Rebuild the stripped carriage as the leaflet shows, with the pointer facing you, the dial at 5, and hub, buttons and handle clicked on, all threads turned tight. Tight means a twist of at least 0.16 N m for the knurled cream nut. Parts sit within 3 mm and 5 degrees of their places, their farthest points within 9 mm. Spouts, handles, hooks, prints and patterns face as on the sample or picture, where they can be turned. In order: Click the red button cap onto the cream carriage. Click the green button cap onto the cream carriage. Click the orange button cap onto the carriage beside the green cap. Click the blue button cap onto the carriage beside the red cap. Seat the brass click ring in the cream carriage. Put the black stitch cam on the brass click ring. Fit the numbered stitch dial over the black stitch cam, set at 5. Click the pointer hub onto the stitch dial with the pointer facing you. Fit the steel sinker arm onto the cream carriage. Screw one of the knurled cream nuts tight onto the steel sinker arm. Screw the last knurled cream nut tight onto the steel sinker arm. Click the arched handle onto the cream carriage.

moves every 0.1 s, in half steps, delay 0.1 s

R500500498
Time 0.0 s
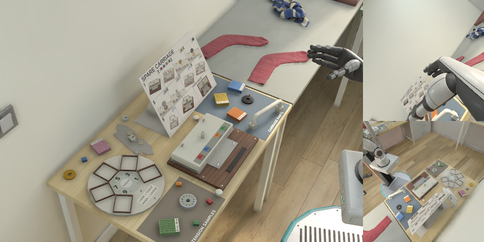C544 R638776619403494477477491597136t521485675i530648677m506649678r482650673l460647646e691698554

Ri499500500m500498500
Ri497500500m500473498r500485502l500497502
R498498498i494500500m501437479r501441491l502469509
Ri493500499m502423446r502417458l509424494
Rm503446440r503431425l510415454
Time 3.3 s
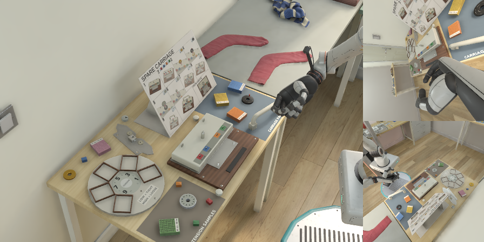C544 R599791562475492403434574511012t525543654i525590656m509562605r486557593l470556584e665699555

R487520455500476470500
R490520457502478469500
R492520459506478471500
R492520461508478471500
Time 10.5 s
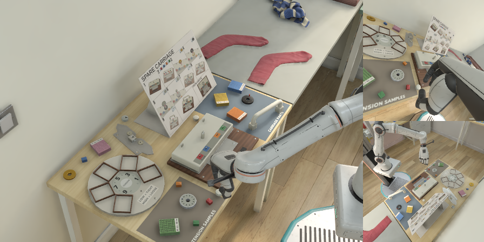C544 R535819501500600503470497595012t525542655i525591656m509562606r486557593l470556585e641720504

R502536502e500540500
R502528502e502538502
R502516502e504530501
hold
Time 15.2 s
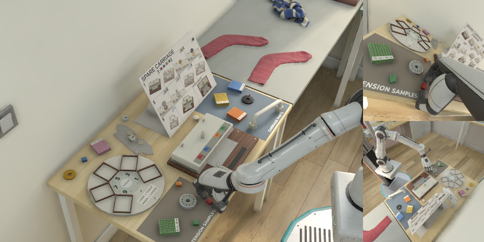C544 R527845503498600502432497574012t524543655i524591656m509561606r486557593l470556585e641731507

R502502502t500500499i500499499m500500499l500500499
Rt500501499i500499499m500500497r500501497l501500497
Rt501502498i501498498m500499495r500500496l501501496
Rt501504499i501496499m500500495r500500496l501501496
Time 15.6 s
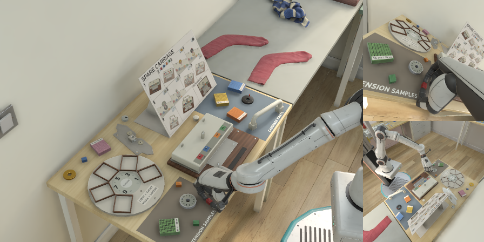C544 R527846504498600502432497574006t524547654i525586655m509561602r486557591l470556582e641731507

Rt501504499i501496499m500500495r500500496l501501496
Rt500504499i500496499m500500495r500500496l501501497
Ri500496499m500500496r500501496l500501497
Rt500505499i500496499m500500496r500501496l500501497
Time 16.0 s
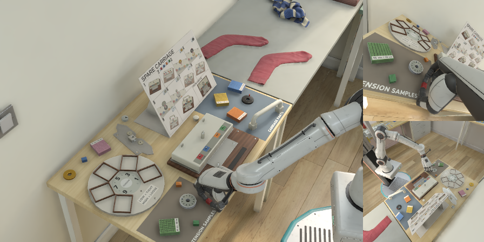C544 R527846503498600502432497574004t524548654i525585655m509561596r486557586l470557578e641731507

R502496502m500500496r500501496l500501497
R503484504500502502500i501495499m500500496r499501496l500501497
R501470508499506504500
R500456516499514508500t501505498m500502498r499502498l500501498
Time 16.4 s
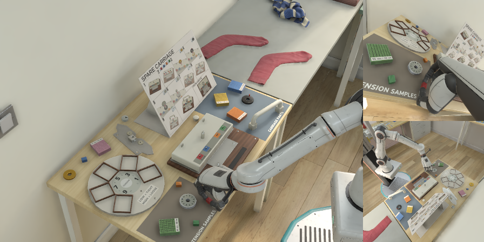C544 R527843504497600502434497575004t524548654i525585656m509561591r486558581l469559574e642730508

R500450526497524510500
R500454528498530512500
R500458528496532515500m500501499r500502499
R498462529496534515500
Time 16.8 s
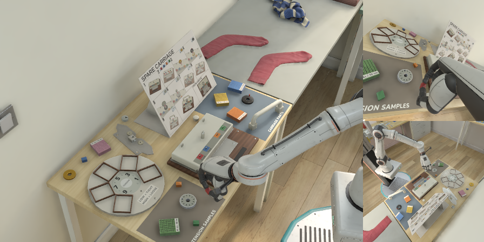C544 R527833510487599501451493587005t525548654i526585656m509563590r486560580l469560573e645728509

R499466533496534513500
R499474533495532511500
R499478535496534513500
R497484537495536509500
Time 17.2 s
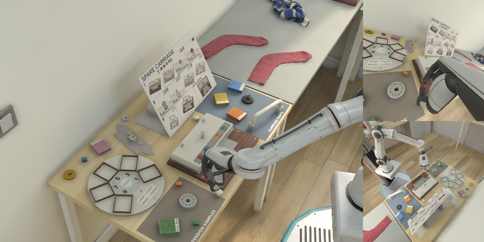C544 R526827516479598501472493596005t525548654i526585656m509564589r486561580l469560573e645728510

R496488539495536505500
R496492539494534501500
R496494541494534501500
R494496541494536501500
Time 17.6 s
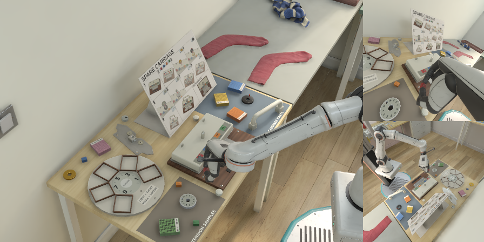C544 R524825524476597503499497600005t525548654i526585656m509564589r486561580l469560573e641730510

R492498542494536499500
R492500544493534497500
R492500546493534493500
R491500548494532489500
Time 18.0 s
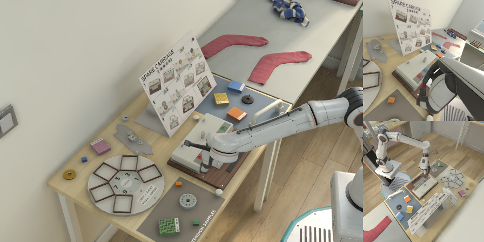C544 R522825535479598504529502596005t525548654i526585656m509564589r486561580l469560573e630736512

R488504546495530482500i501494497
R488508544495526479500
R488508544495524479500
R491506538497516480500
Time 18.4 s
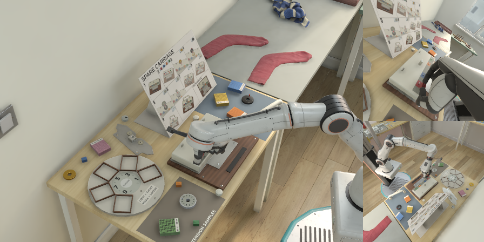C544 R520827544494600503549500587005t525548654i526585656m509564589r486561580l469560573e615749516

R494506527498508486500
R498504514499504494500
hold
hold
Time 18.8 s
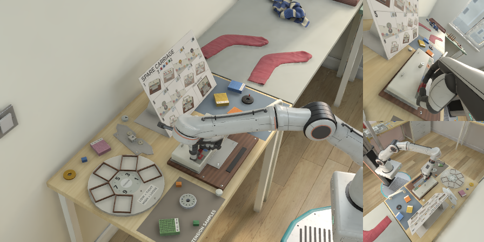C544 R520828548501600502553498585005t525548654i526585656m509564589r486561580l469560573e609755518

hold
hold
R502498500
hold
R502498500
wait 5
R502500500
R506502497
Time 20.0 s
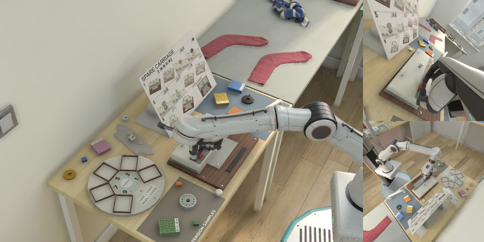C544 R520828548501600502553497585005t525548654i526585656m509564589r486561580l469560573e609755517

R505504495500502500500
R504504497
R504506499
R504508499
